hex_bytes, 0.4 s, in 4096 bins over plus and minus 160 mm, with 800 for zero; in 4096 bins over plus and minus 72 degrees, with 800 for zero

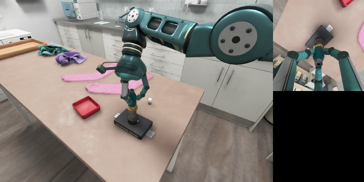R -20 306 375, 1 100 -1, 40 0 92, 25, tips 0 -21 152, 19 11 152, -17 10 152. Base. Camera 460, -1 60 80, 100 2 0

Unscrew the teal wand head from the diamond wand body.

8047F87FC7F87FA829D3780072F85B91C8AE89C6F388D88E800800800
